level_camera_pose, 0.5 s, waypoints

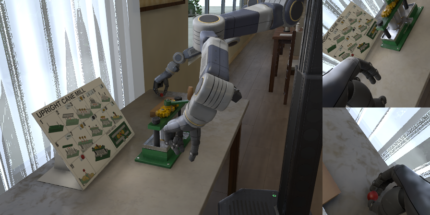R -19 592 1687, 0 100 0, -100 0 -3, 15, tips 15 31 124, 24 61 126, 6 60 125, -10 40 61, -20 39 55. L 52 419 705, 0 100 0, 58 0 -82, 34, tips 15 -23 124, 23 -72 125, 6 -71 125, -10 -40 66, -21 -39 60. Base. Camera 622, -1 37 93, 100 3 0
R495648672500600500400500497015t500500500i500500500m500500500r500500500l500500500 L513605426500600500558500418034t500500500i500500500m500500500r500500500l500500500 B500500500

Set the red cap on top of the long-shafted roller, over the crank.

R497634647500600500400500497000t501512497i499493498m500494498r500501496l500501497 Li500499500l499500500
